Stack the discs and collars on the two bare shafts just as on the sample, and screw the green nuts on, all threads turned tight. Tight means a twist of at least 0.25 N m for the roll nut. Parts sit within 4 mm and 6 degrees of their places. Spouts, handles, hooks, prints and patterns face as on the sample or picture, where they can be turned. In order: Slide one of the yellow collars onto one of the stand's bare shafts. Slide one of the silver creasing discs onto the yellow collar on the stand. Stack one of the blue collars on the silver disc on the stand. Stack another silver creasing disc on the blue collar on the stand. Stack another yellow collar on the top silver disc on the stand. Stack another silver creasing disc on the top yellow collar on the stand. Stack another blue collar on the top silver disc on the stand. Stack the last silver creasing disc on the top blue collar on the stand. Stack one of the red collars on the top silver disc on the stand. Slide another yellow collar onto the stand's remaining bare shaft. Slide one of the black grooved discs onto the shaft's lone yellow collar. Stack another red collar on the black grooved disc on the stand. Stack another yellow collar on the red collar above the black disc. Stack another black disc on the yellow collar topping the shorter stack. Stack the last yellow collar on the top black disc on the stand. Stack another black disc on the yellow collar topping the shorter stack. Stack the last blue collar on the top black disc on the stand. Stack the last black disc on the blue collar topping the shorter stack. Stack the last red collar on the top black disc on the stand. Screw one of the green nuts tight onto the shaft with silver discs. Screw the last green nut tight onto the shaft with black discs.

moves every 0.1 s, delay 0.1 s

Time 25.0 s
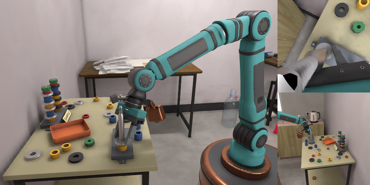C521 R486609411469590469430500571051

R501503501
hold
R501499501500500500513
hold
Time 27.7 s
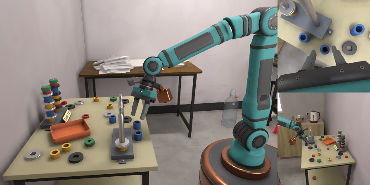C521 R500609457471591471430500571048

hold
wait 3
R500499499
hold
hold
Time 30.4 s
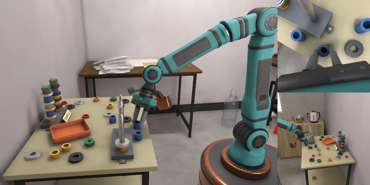C521 R500618457471591471430500571033

R500448498
R499439495
R498434491
R497433486
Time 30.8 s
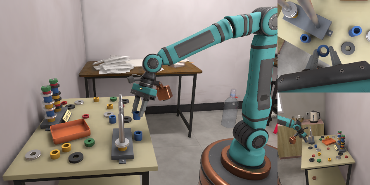C521 R499603456471591472430500571033

R495434481
R494436474
R492440468
R489447460
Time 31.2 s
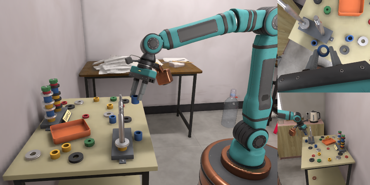C521 R498582451471591472430500571033

R487454453
R485462447
R484469442
R484478441
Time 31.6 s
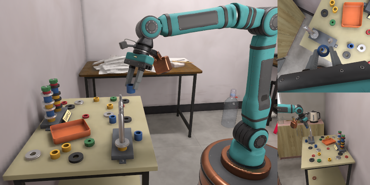C521 R494566436471592472430500571033

R484487442
R487500451
R490510462
R494517477
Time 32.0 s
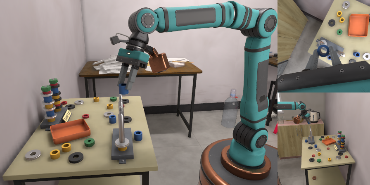C521 R488561417471592472430500571033

R498516488
R500511496
hold
hold
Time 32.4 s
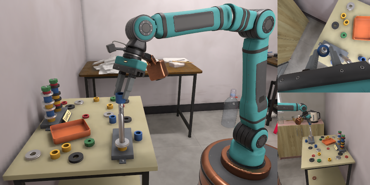C521 R486566411471591471430500571033

hold
hold
R500507501
R500515501
R500522501
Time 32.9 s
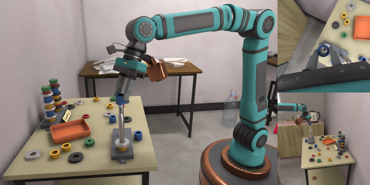C521 R486567411471591471430500571033

R500525501
R501527501
R501530501
R501537501
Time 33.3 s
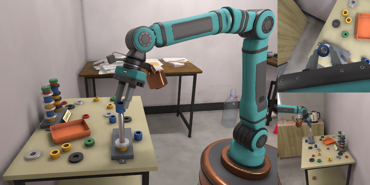C521 R486576411471591471430500571033

R501543501
R501548501
R501548501
R501543501
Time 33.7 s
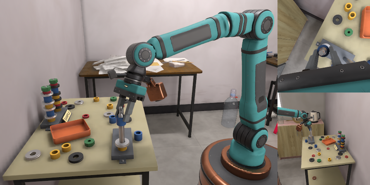C521 R486589411471591471430500571033

R501536501
R501527501
R501518501
R501510501
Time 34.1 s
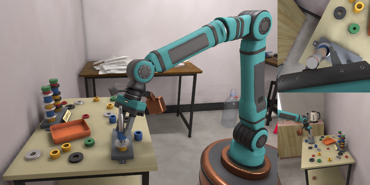C521 R486603411471591471430500571033

R501504501
hold
R501499501500500500513
hold
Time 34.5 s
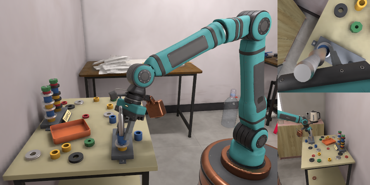C521 R486605411471591471430500571033

hold
hold
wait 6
R508492508
R516484515
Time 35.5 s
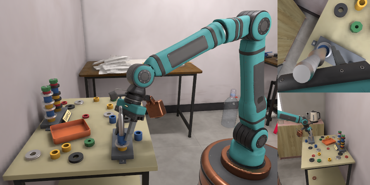C521 R486606411471591472430500571046

R526474526
R533467533500500500520
R538462539
R539460543499500501500
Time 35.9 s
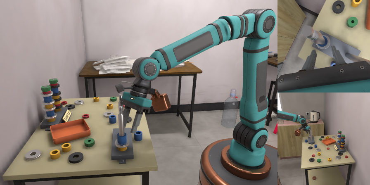C521 R493599418471591471430500571051

R532465550
R520473557
R499490559
R480505559
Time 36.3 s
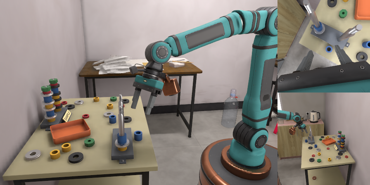C521 R503588433470591470430500571066

R465517556500500500500
R459522554
R457523552
R457524552500501501500
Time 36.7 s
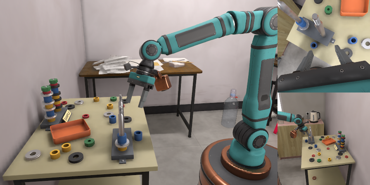C521 R495591451470591470429500571066

R456525552
R456525552
R457524551500500501500
R459523549500500501500
